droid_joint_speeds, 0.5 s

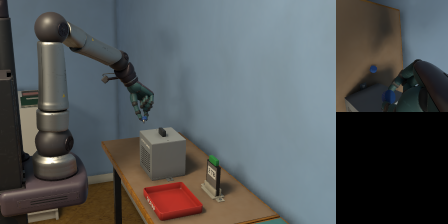R joints -52 5 -14 109 -29 51 9, 412 182 1017, 0 -53 -85, 80 51 -32, 9, tips 15 30 124, 15 65 125, 6 45 63, -10 43 56, -22 42 51. Torso joints 610. Camera -39 -1246 1493, 35 89 -29, 93 -36 1

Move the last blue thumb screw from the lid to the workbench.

[-0.56, 0.92, -0.31, -0.03, -0.48, 0.23, 1.67, 1.00, 0.000, 0.000, 0.000, 0.000, 0.000, 0.000, 0.000, 0.000, 0.000, 0.000, 0.000, 0.000, 0.000, 0.000, 0.000, 0.001]
